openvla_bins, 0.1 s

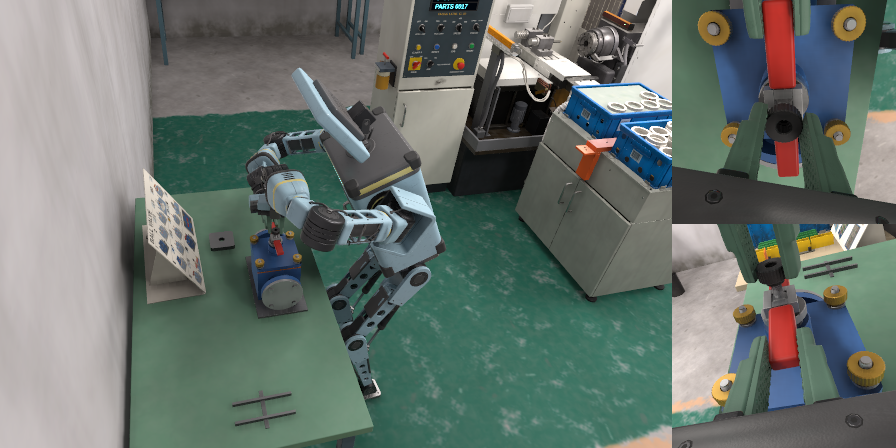R -220 1 1784, 27 80 -54, -95 14 -28, 21. L -196 17 1710, -8 77 63, 100 6 6, 26. Base. Camera 1357, 8 -77 -63

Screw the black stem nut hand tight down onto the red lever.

128 128 128 128 128 128 0 128 130 129 128 128 128 0 128 128 128
